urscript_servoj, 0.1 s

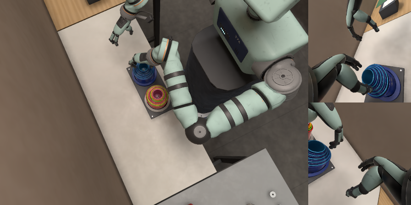R joints 107 90 -99 135 -136 61 -127, 460 -233 152, -1 0 -100, 98 20 0, 64, tips 12 0 105, 18 78 105, 3 78 105. L joints 87 25 -65 111 79 -103 97, 438 -95 136, 2 3 -100, -83 56 0, 55, tips 12 -3 104, 18 -71 106, 3 -70 105. Torso joints 200. Base. Camera 546 258 1050, -9 -20 -98, -90 44 -1
servoj([1.8617, 1.5792, -1.7357, 2.3504, -2.3691, 1.0694, -2.2210]) # right
rq_move(51) # right
set_thumb([0.012, 0.000, 0.105]) # right
set_index([0.018, 0.078, 0.105]) # right
set_middle([0.003, 0.078, 0.105]) # right
servoj([1.5196, 0.4343, -1.1337, 1.9299, 1.3861, -1.7968, 1.6866]) # left
rq_move(81) # left
set_thumb([0.012, -0.003, 0.104]) # left
set_index([0.018, -0.071, 0.106]) # left
set_middle([0.003, -0.070, 0.105]) # left
set_torso([0.200])
set_base([0.000, 0.000, 0.0000])

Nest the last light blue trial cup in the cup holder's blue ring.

servoj([1.8626, 1.5769, -1.7353, 2.3507, -2.3703, 1.0722, -2.2197]) # right
rq_move(49) # right
set_thumb([0.012, 0.001, 0.105]) # right
servoj([1.5204, 0.5312, -1.1005, 2.0112, 1.4461, -1.8062, 1.6783]) # left
rq_move(30) # left
set_thumb([0.013, 0.003, 0.104]) # left
set_index([0.018, -0.080, 0.106]) # left
set_middle([0.003, -0.080, 0.105]) # left
set_base([0.000, 0.000, 0.0001])
